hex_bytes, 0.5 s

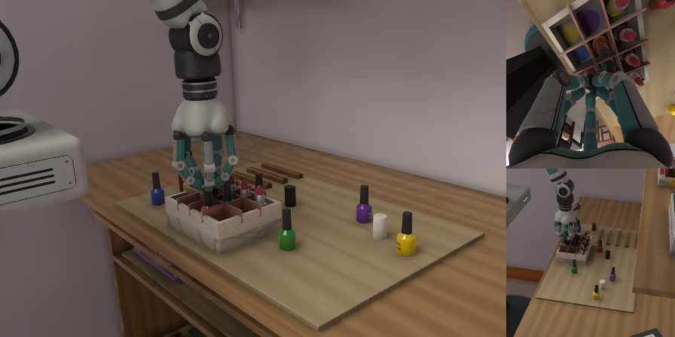R -96 290 869, 0 100 0, 75 0 -66, 19, tips 0 -18 146, 17 -6 146, 11 14 146, -10 14 146, -17 -5 146. Base. Camera 1270, -1 30 95, 100 5 0

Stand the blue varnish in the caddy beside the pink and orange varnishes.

91D379759800800800D8B8007F380580F7F780580480C8077FC80C8077ED7F580C800800800
